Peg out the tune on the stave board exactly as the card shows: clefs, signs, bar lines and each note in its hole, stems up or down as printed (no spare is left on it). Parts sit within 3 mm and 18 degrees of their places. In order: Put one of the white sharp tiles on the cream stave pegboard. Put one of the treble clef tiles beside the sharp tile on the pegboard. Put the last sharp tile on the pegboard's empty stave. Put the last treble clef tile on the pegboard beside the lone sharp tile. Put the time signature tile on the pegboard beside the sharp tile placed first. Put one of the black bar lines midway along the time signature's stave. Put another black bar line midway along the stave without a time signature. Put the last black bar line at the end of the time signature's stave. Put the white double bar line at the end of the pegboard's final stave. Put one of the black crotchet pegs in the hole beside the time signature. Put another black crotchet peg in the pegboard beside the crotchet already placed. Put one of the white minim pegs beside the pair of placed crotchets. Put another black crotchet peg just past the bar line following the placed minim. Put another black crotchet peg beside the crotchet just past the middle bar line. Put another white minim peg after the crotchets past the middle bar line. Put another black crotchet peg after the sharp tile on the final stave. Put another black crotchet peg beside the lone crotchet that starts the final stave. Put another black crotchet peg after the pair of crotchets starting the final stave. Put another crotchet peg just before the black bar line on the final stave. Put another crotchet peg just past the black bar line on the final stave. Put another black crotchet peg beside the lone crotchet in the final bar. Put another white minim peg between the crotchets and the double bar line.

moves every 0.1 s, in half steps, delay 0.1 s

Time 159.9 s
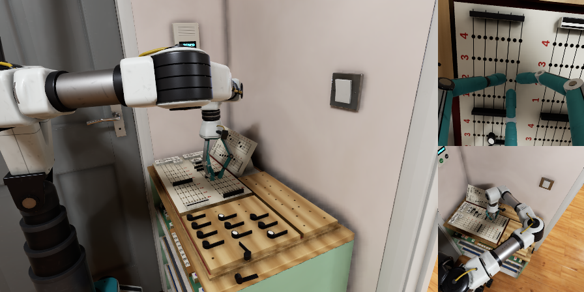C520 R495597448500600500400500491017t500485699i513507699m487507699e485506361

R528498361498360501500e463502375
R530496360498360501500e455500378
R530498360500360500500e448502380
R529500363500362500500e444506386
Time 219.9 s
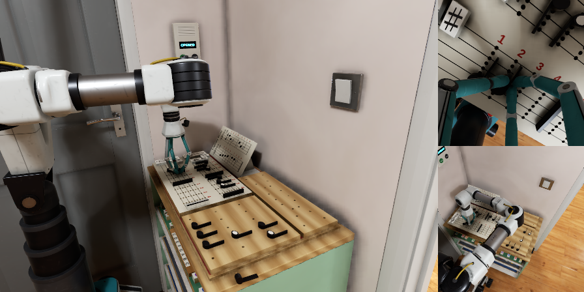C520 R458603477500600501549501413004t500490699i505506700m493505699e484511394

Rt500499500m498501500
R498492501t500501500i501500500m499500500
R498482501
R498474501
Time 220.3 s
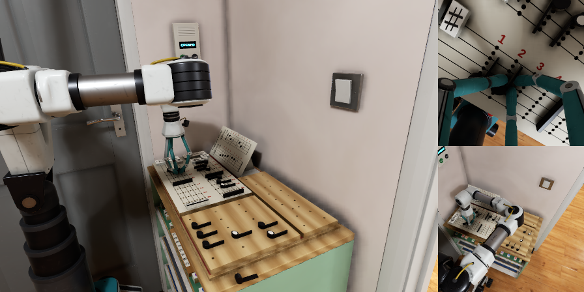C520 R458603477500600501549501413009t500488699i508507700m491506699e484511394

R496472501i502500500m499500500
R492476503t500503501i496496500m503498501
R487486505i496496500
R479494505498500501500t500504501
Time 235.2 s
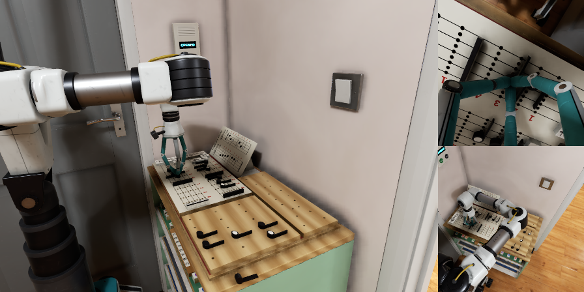C520 R458601472500600501464499593000t500495699i504502699m496502699e485510389

hold
R499512498
R499510498
R499504498t500513495i482490492m518490492
R499496498t500505497i492496496m508496496
R499488498500498500500t500495499i504502499m496502499
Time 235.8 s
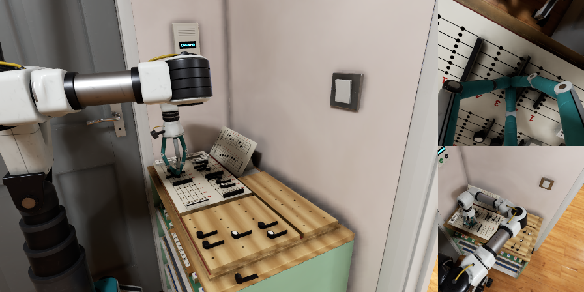C520 R458601472500600500464500593000t500495699i504502699m496502699e485510389

R499480496500496500500t500491500i508504500m493505500
R501476485500482500500t500495501i505503500m495503500
R507480466500464500500t500495501i506504501m494504501
R518486443500438500500
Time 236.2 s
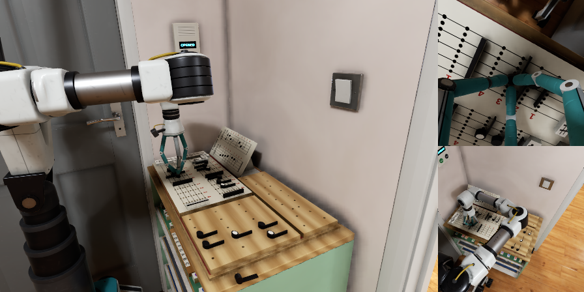C520 R459599471500600500461500592011t500488699i510505699m490506699e485508388

R529492418500414500500e505492405
R535496399500394500500t500499500e500492390
R537498388500384500500
R538500383500378500500
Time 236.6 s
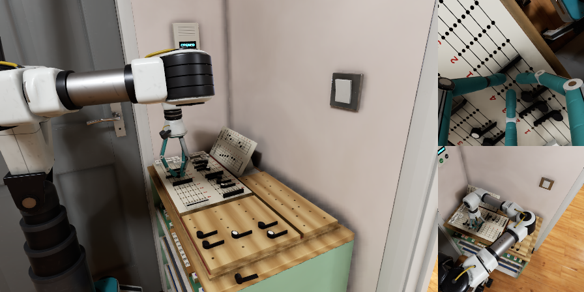C520 R463597458500600500425500566017t500485699i513507700m487508699e486507374

R538500383500376500500
R538498383497374499500
R538498383497374499500e466496378
R538498383497374499500
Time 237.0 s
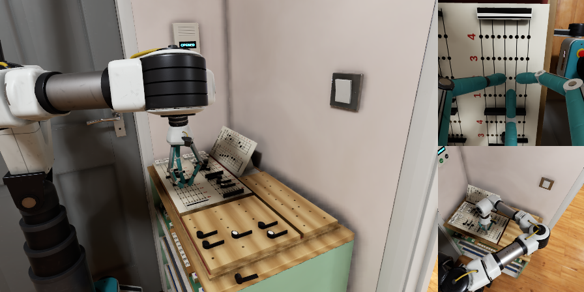C520 R470598438500600501400500500017t500485699i513507700m487508699e483507352

R540498384500374500500
R538498385500374500500
R540496382500374500500
R538498383499374498500e432504390
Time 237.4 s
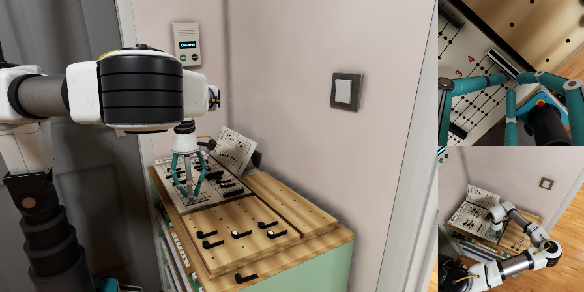C520 R478598418500600501426500433017t500485699i513508700m487508699e475507331

R538500383497374499500e432504401
R537502388497378499500e431504412
R535504395498386501500
R531504411500404500500
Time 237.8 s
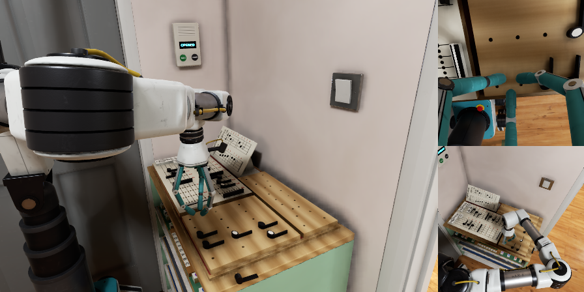C520 R485598398500600500490500401017t500485699i513508700m487508699e464508313

R519508434500426500500
R513506459499452498500
R506504481
hold
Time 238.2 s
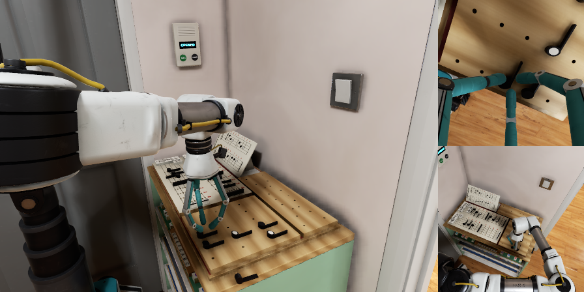C520 R489599385500600500537500407017t500485699i513508700m487508699e456510305

R498500501498496501500
R498500501
R498500501500500500500
hold
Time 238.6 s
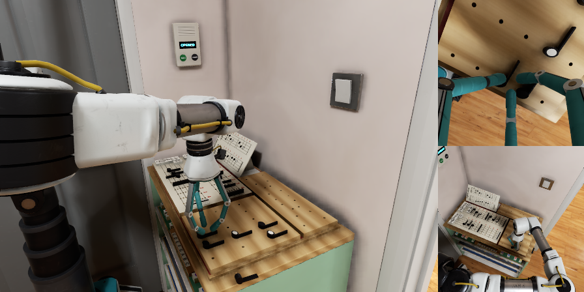C520 R490600384500600500541500409017t500485699i513508700m487508699e455510304

hold
R496504501
R496512501
R498522501
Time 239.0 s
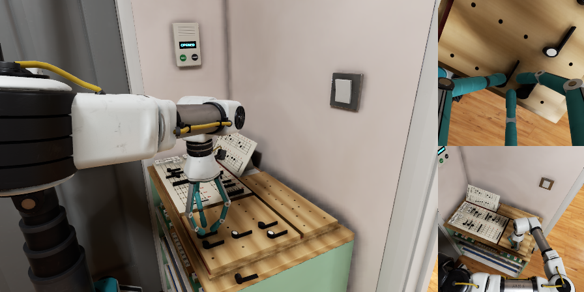C520 R490600384500600500540500409017t500485699i513508700m487508699e455510304

R498524501
R498520501
R499514503
hold
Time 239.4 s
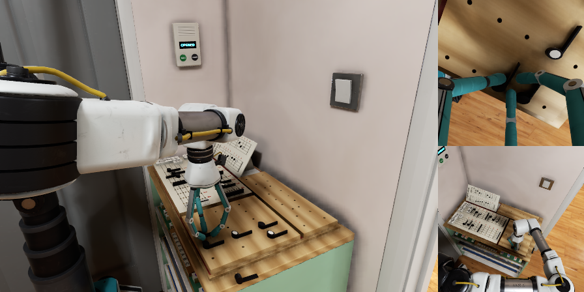C520 R490604384500600500541500409017t500485699i513508700m487508699e456511305

hold
hold
Rt500505500i496497500m504498500
hold
Rt500505500
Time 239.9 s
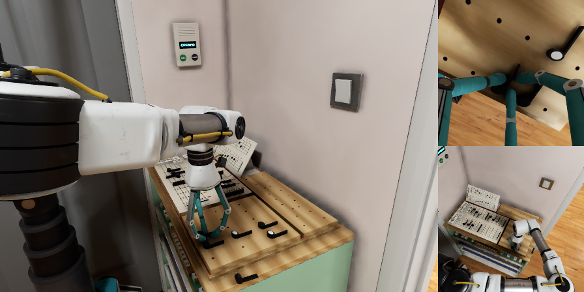C520 R490605384500600500540500409016t500486699i512507700m487508700e456511305

Rt500505500i495497500m504497500
Rt500505500m504497500
Rt500499500i495497500m504497500
Rt500499500i494496499m500500499
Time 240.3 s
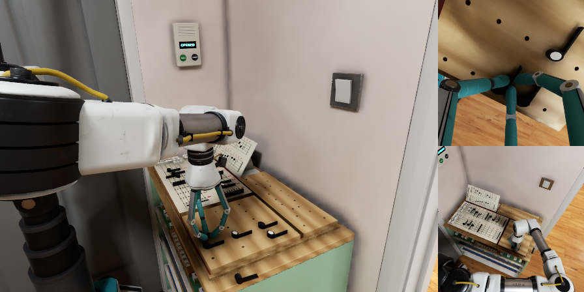C520 R490605384500600500540500409007t500492700i510506700m492505700e456511305

Ri494496499m500500499
Rt500503499i497498498m502499499
Rt500508497i491494496m510494497
Rt500514495i485491493m516490494
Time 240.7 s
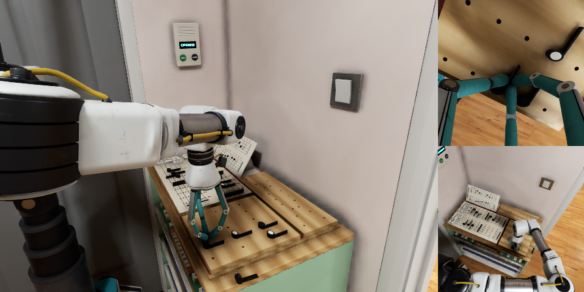C520 R490605384500600500540500409005t500490700i506504700m493505699e456511305

Rt500516494i482489491m518489492
R498496501t500516494
R498494501m517489491
R500486500
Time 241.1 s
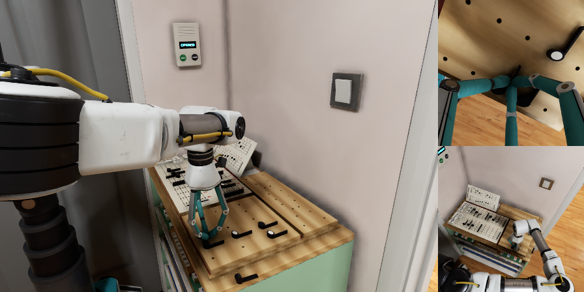C520 R490605384500600500540500409000t500492699i504503699m496503699e456511305

R501474502
R499464503t500515494
R499458503
R496464501m517489492
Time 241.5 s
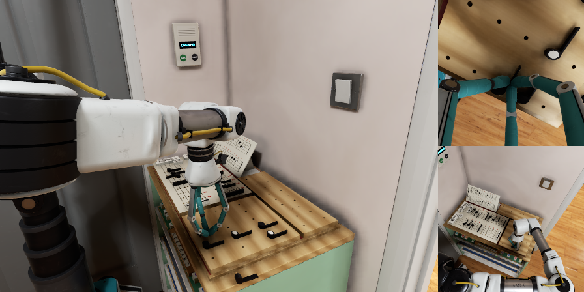C520 R490602384500600500540500409000t500492699i504503699m496503698e456511304

hold
hold
hold
hold
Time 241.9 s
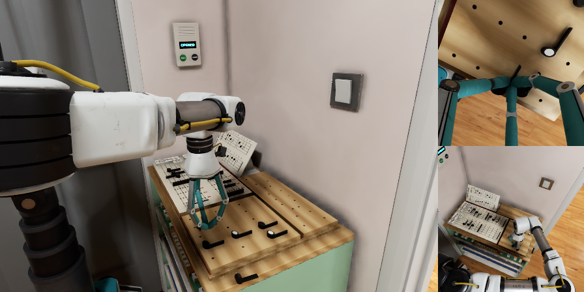C520 R490598384500600500540500409000t500492699i504503699m496503699e455510304

R496496506500504500500
R494494513500512500500
R488492532500532500500e516492516
R478490552500556500500e530488532
R469488581498586501500
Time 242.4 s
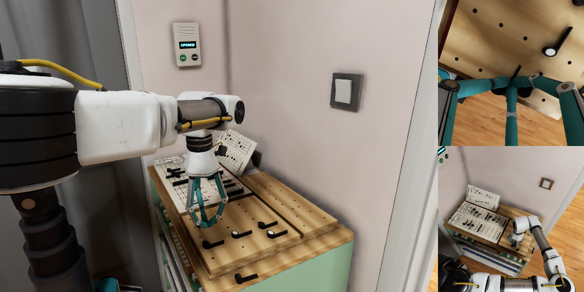C520 R489597386500600500534500406000t500492699i504503699m496503699e456509305

R461490600498608501500
R455490615499624498500
R453492620499632498500e568490597
R450494623499636498500e566488606
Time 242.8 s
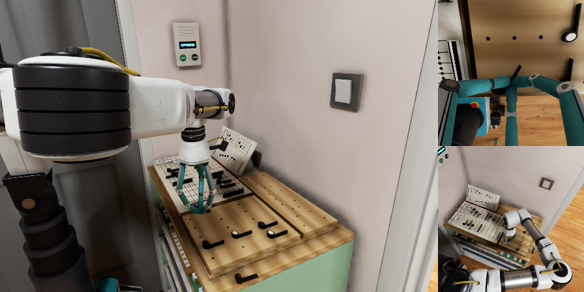C520 R484596401500600499478499402000t500492699i504503699m496503699e466507316

R452496623500636500500e561490610
R452500623502636499500e555496614
R452498623501636497500
R450498623501636497500
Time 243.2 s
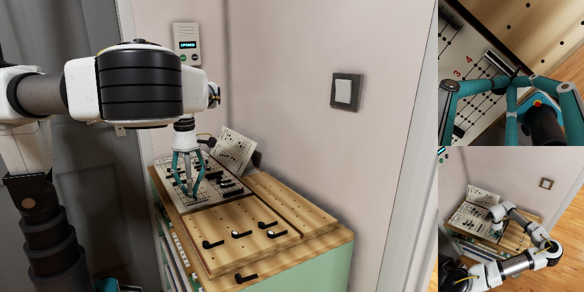C520 R476596422500600499415499447000t500492699i504503699m496503699e478505336

R450498623499636498500
R452498623500636500500e527500626
R453498622500636500500
R454500618501630497500
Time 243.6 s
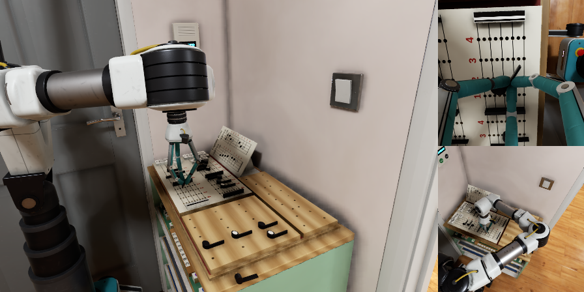C520 R468596443500600498403500524000t500492699i504503699m496503699e484505359

R456502606501620497500
R464508586501596497500
R475510562501570497500
R483514536500542500500
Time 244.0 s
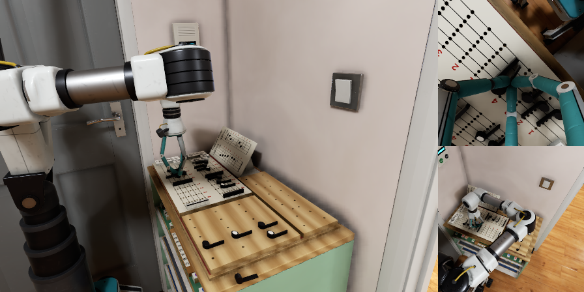C520 R461596461500600498441501581000t500492699i504503699m496503699e486506379

R491514518500522500500
R496512506
R498508501
R498504501
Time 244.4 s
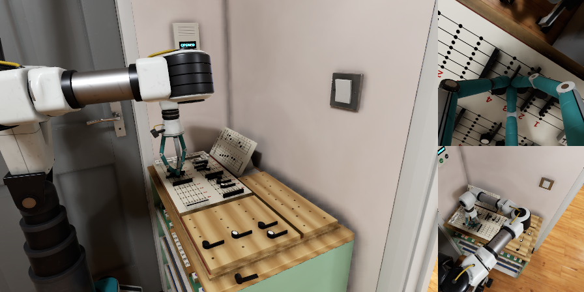C520 R459599466500600498458502591000t500492699i504503699m496503699e485507385

hold
hold
hold
R496500501
R496502501
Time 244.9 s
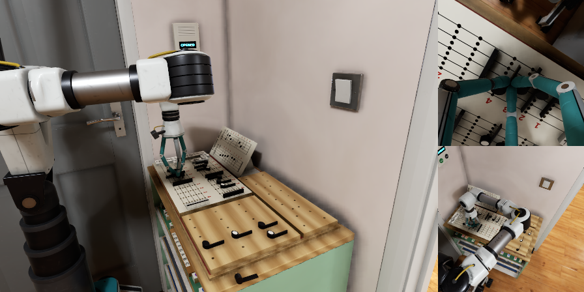C520 R459600466500600498458502591000t500492699i504503699m496503699e485508385

R496506501
R498508501
R498510501
R498512501
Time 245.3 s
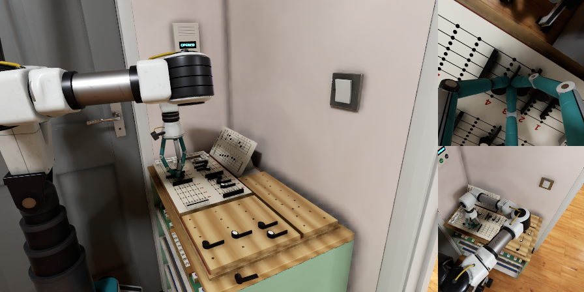C520 R459601466500600498458502591000t500492699i504503699m496503699e485508385

R498510501
hold
hold
hold
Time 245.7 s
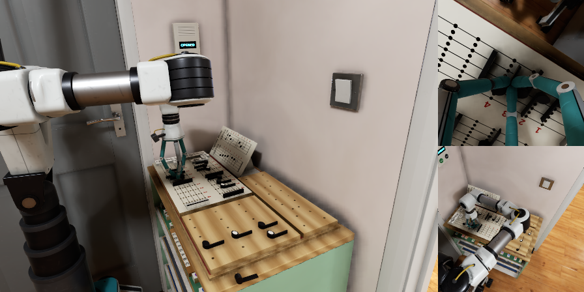C520 R459603466500600498458502591000t500493699i504504699m496504699e485509385

Rt500507497i491494496m509494496
Rt500499500i499500500m500500501
Ri501500500m499500500
Rt500499500i501500500m498500500
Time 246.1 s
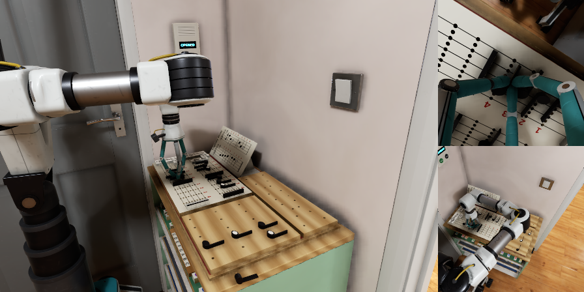C520 R459603466500600498458502591002t500491699i506505699m496504699e485509385

Rt500498500i501501500m498501500
Rt500497500i502501500m497501500
Rm496501500
Rt500499500
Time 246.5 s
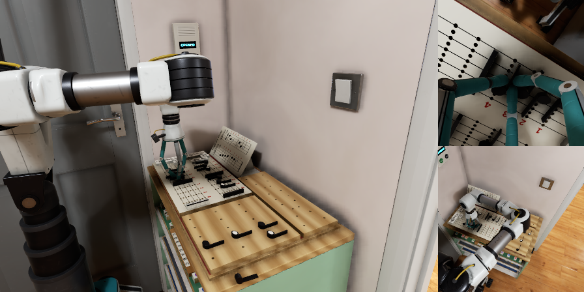C520 R459603466500600498458502591007t500489699i508506699m494505699e485509385

Rt500501500m499500500
Ri502501500m498501500
R498492501t500500501
R498482501i502500500m498501501
R498474501t500499500
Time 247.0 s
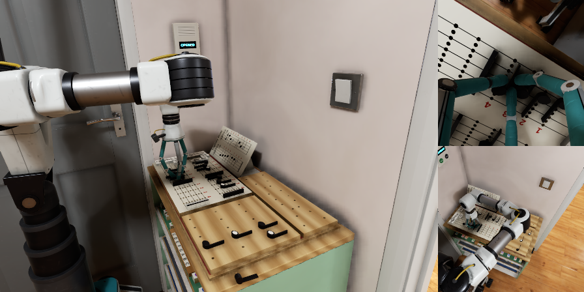C520 R459602466500600498458502591011t500488699i510507700m490506699e485509385

R496472501t500499500
R503478501t500505500i496497500m504497500
R510486499502500499500t500505500
R518494496t500505500i496497500m504497500e502492480
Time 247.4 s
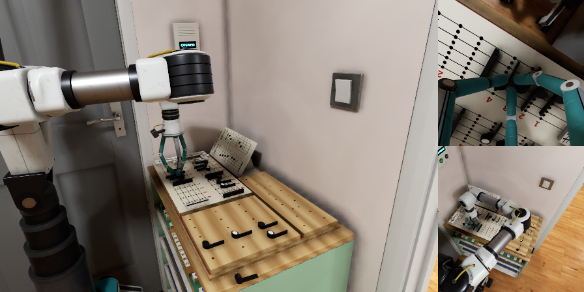C520 R459599466500600498458501591007t500490700i509505700m491506700e485507384

R521496495t500505500i495498500m504497500
R520500495502500499500t500505500i495498500m504497500
R510502499t500503498i496498498m504497498
R504506499t500506498i493495497m507496497
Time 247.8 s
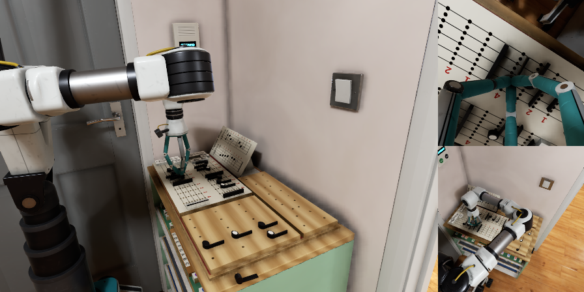C520 R463598465500600500458500591000t500495700i505504700m494504700e485506382

R500510500500502500500t500506498i493495497m508495497
R498516501500504500500
R498520501500506500500t500508497i490494496m510494496
R498520501500506500500t500514495i483490493m517490493
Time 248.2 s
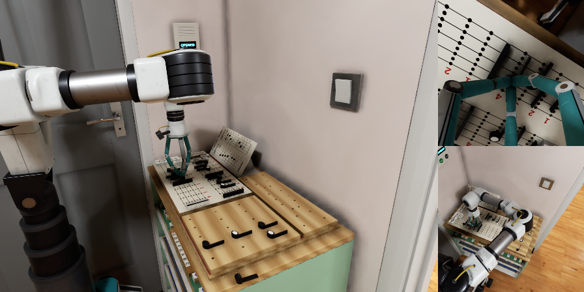C520 R464600465500600500459500591000t500495700i505503700m495503700e486507381

R498520501t500517493i479488490m521488490
R498516501
hold
hold
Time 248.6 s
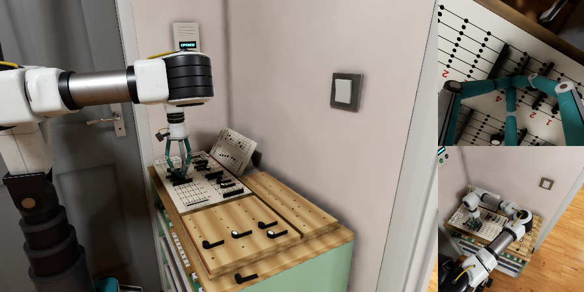C520 R464601465500600500461500592000t500496699i504502699m496502699e486508381

R498510501
R497506499t500516494m519489491
R497500499t500510496i487492494m513492494
R497492499t500499499i499499498m501499498
R499484496499498498500t500491500i507504500m493504500
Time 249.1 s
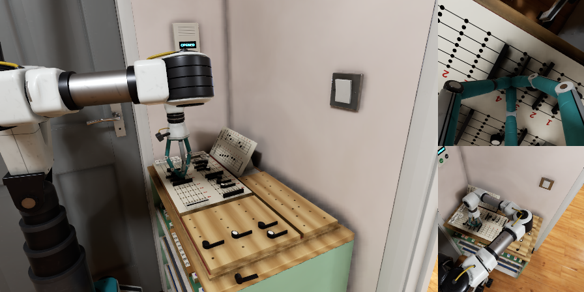C520 R464601465500600500461500592000t500496699i504503699m496503699e486508381

R501476491499492498500t500497500i502501500m498501500
R506476475500474500500t500494501i506504501m494503501
R514482455500452500500t500495501i505503501m495503501
R523490426500426500500t500495500
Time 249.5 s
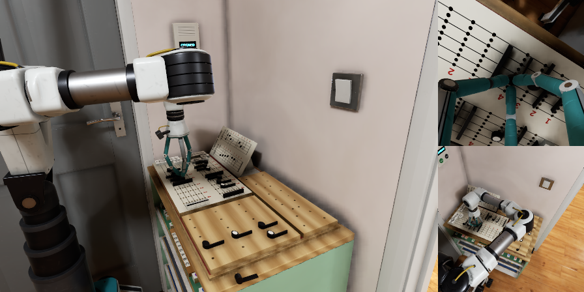C520 R464599463500600500456500590007t500490699i508505699m492505699e486507379

R529494405500404500500i502501500
R533496389500390500500e487496377
R535498382498380501500
R537498381497378499500
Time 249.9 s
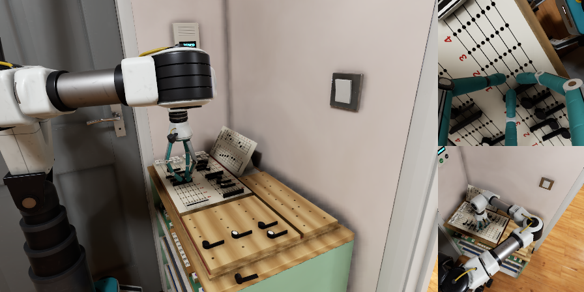C520 R469597449500600501418500558017t500485699i513507700m487508700e485506363

R536498379497376499500
R536498379499376498500
R536498379500374500500e448502374
R538498379498374501500e443500378
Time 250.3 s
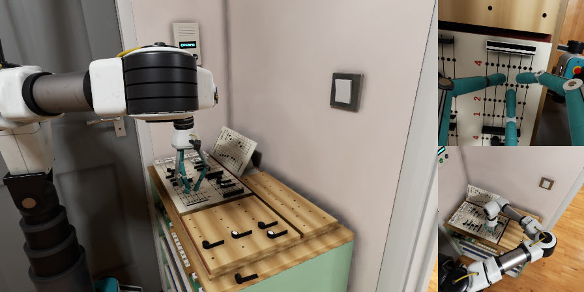C520 R476597428500600500401500489017t500485699i513507700m487508700e480506341

R539498381498374501500e438502388
R539498381497376499500e432508390
R536498379499376498500e427510398
R536500379499376498500e421514400
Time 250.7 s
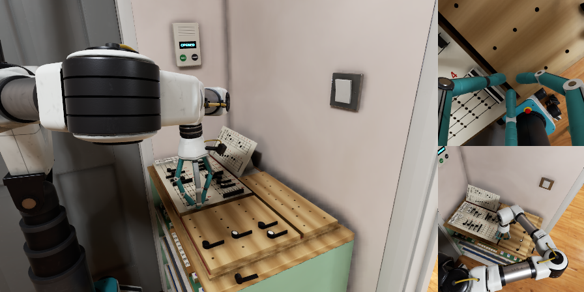C520 R483597407500600500433500426017t500485699i513507700m487508700e469507321

R536500379500376500500e420512409
R535502386498382501500
R530506398497394499500
R526506421499416498500
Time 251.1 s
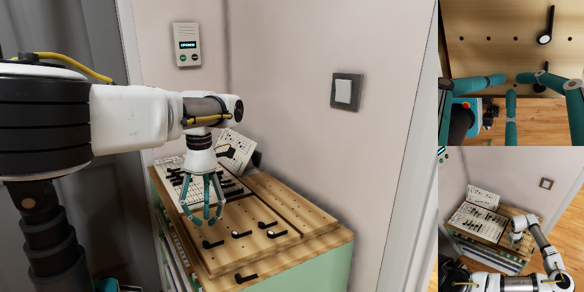C520 R490598386500600501499501400017t500485699i513507700m487508700e457509305

R517506445499440498500
R508504470500464500500
R502504487
hold
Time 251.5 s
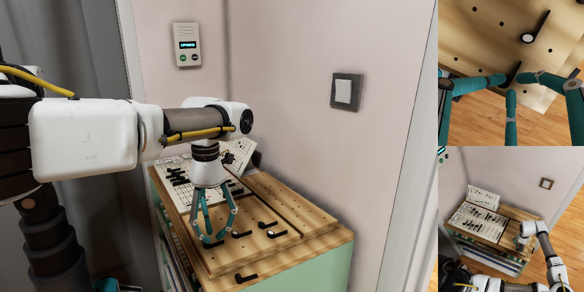C520 R494599375500600501538500408017t500485699i513507700m487508700e450510299

R498500501
hold
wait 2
R498504501
R498512501
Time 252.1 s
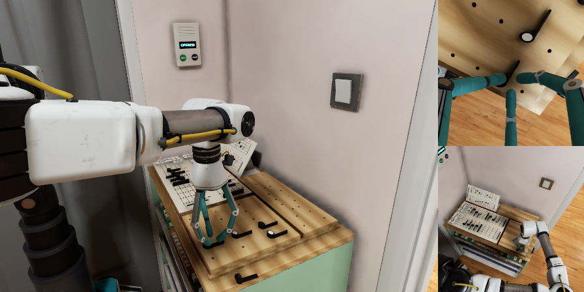C520 R494600374500600500541500409017t500485699i513507700m487508700e449510299

R498522501497500499500
R498526501
R498522501
R499514503
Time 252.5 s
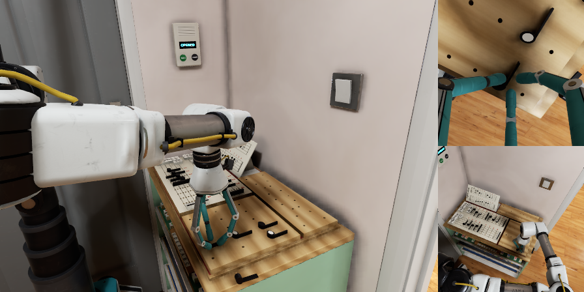C520 R494603374500600500541500409017t500485699i513507700m487508700e450511300

hold
hold
hold
Rt500505500i495497500m505497500
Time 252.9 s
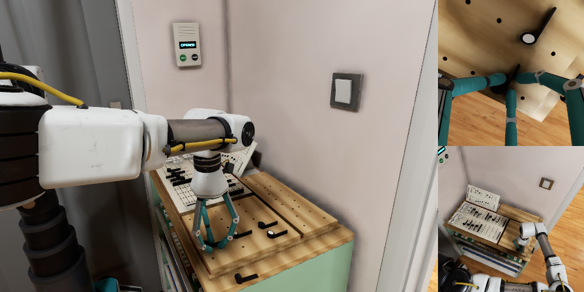C520 R494605374500600499541499409017t500485699i513507700m487508700e451511300

hold
hold
Rt500505500i495497500m506496499
Ri495497500m506496499
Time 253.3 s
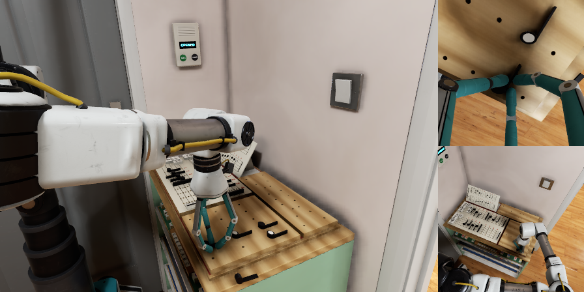C520 R494605374500600499541499409009t500490699i508505700m489507700e451511300

Rt500499500i495497500
Rt500502499i498498499m501499499
R496500499t500508497i492494496m506496497
Rt500515495i486490493m512492494
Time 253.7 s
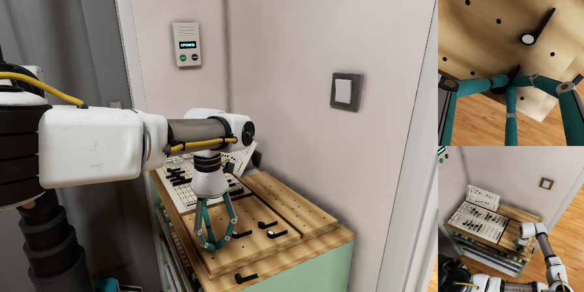C520 R494605374500600499541499409004t500490700i505504700m493504699e451511300

Rt500517494i482487491m517489492
R498496501t500516494
R499494503
R501486502
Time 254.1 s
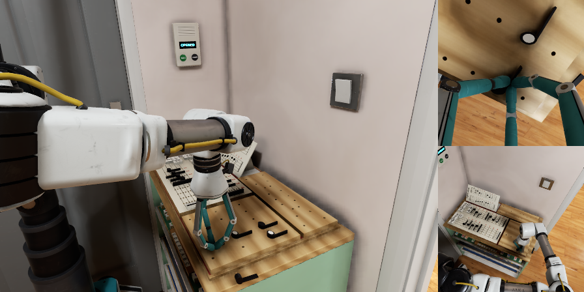C520 R494605374500600499541499409000t500493699i503504699m495503699e451512300

R499474503
R498464501
R498458501
R498464501
